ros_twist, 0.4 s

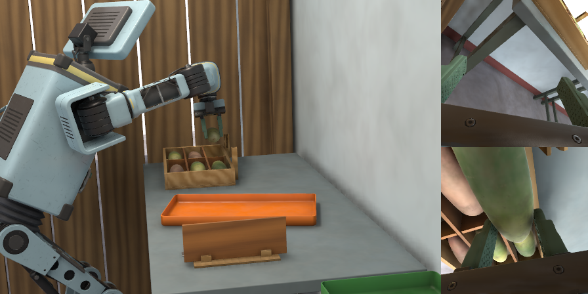R 573 -64 124, -5 -30 -95, 90 -43 9, 44. L 200 265 -6, 77 -58 -27, -36 -75 56, 110. Base. Camera -596 -2115 585, 49 84 -21, 86 -51 -5

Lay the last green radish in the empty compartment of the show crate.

right_twist: {linear: {x: 0.004, y: 0.007, z: -0.104}, angular: {x: 0.00, y: -0.01, z: 0.01}}
right_gripper: {position: 0.034}
left_twist: {linear: {x: 0.000, y: 0.000, z: 0.000}, angular: {x: 0.00, y: 0.00, z: 0.00}}
left_gripper: {position: 0.110}
cmd_vel: {linear: {x: 0.000, y: 0.000}, angular: {z: 0.000}}
